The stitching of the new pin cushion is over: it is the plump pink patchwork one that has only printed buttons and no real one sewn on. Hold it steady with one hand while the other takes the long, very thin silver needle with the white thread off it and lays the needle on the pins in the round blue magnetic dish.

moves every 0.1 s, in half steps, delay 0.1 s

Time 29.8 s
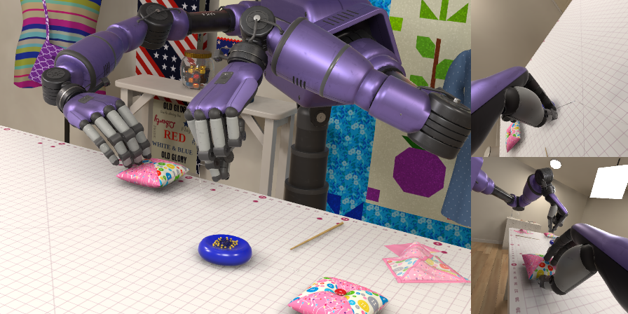C518 R446655720561575476535447423046t526546718i537617719m507618720r478619713l452623691e444586859 L501634637516598488566498575000t525429718i530413719m511424627r483430613l462431601e624599636

L536506409497508502500e529548518
Rm501499499 L536508409497508502500
L535512410497510502500
L536514411496508500500
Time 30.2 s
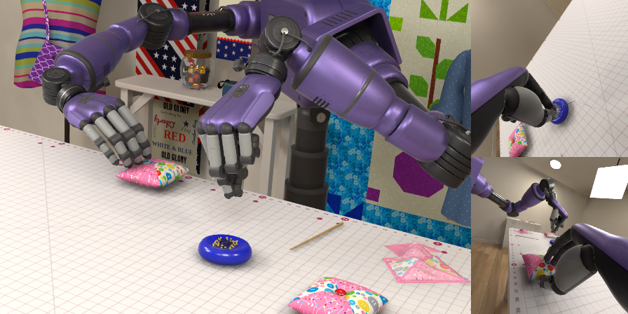C518 R446655720561575476534447423046t526546718i537617719m507618719r478619713l452623691e444586859 L509637617514598489572498570000t525429718i530413719m511424627r483430613l462431601e633617643

L534518417494508501500
L529518427495506503500e515512510
L524518442495504503500e509500504
Rm499500500 L517514455495504503500
